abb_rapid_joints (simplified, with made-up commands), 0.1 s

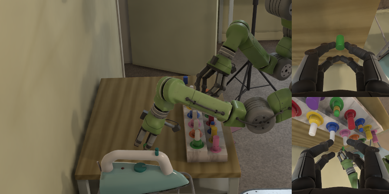R joints -31 -38 61 117 140 126 41, 397 10 154, 49 37 -78, -60 80 0, 30, tips 18 -23 146, 18 23 146, -18 22 146, -18 -22 146. L joints 2 1 51 66 147 114 42, 633 201 62, 42 -6 -90, 15 99 0, 15, tips 19 14 147, 18 -17 147, -18 -6 143, -18 5 143. Torso joints 653. Base. Camera 530 1343 946, 6 -85 -52, -100 -4 -5
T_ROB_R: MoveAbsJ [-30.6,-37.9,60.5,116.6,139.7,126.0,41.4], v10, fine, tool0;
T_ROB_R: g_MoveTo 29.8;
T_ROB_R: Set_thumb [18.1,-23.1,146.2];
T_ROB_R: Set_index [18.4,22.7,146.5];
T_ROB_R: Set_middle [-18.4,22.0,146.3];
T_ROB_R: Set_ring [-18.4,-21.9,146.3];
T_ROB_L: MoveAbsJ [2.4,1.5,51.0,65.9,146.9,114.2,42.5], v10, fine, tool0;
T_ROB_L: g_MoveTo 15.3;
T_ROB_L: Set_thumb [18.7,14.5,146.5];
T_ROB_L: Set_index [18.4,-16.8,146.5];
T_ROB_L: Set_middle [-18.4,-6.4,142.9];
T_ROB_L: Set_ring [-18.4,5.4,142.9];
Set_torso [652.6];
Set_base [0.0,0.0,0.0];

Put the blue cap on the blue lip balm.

T_ROB_R: MoveAbsJ [-21.4,-39.2,64.9,115.0,138.3,131.3,35.5], v400, fine, tool0;
T_ROB_R: g_MoveTo 30.1;
T_ROB_R: Set_thumb [18.1,-23.2,146.2];
T_ROB_R: Set_index [18.4,22.8,146.4];
T_ROB_R: Set_middle [-18.4,22.5,146.4];
T_ROB_R: Set_ring [-18.4,-21.6,146.1];
T_ROB_L: MoveAbsJ [-0.8,-4.8,57.5,70.9,142.4,121.9,39.2], v300, fine, tool0;
T_ROB_L: g_MoveTo 0.8;
T_ROB_L: Set_thumb [18.7,1.6,141.4];
T_ROB_L: Set_index [18.4,1.2,139.5];
T_ROB_L: Set_middle [-18.4,0.4,139.9];
T_ROB_L: Set_ring [-18.4,-0.6,139.8];
Set_base [-0.1,0.2,0.0];
